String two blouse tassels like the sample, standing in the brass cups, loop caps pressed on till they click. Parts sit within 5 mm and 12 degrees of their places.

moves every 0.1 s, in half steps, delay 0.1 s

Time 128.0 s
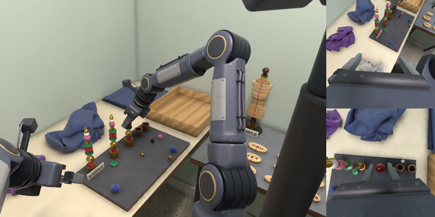C531 R468650468454587520540500592041e545555414 L440620365509576565599500486110e467547261

hold
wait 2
R513496491
R525492487
R537490482
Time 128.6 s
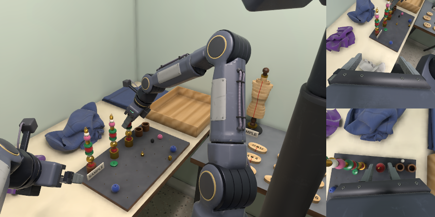C531 R470650467454587520540500592041e546554412 L440620365509576565599500486110e467547261

R539492474501502503500
R527502460503504509500
R508514446507508517500
R483528432511510524500
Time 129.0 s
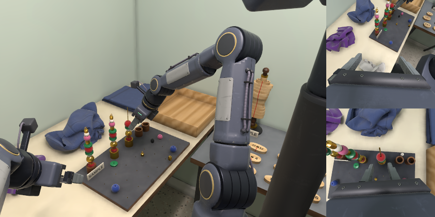C531 R476650461451584523542500591041e551550407 L440620365509576565599500486110e467547261

R466538420515512528500
R455544421515512528500e482522536
R448544425513512525500e459532552
R451534437511510518500e449536551
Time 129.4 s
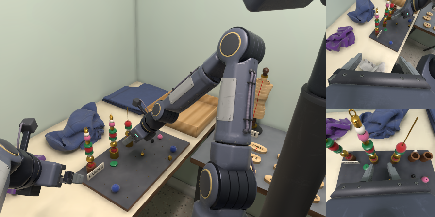C531 R470657447440573534549500587041e550552410 L440620365509576565599500486110e467547261

R467526452507510511500e450532541
R479516466505508506500
R488510477
R495504488
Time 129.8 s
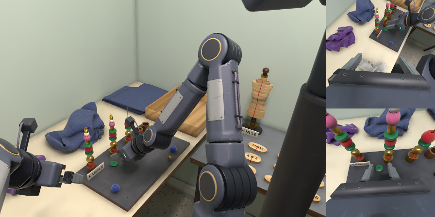C531 R462664436436565542555500583041e539559419 L440620365509576565599500486110e467547261

hold
hold
hold
hold
R496514501
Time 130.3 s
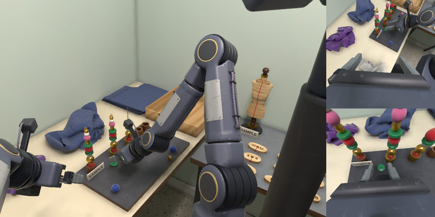C531 R461664435436565542555500583041e539559419 L440620365509576565599500486110e467547261

R490530505
R487542509
R487542509499500502482
R492530506
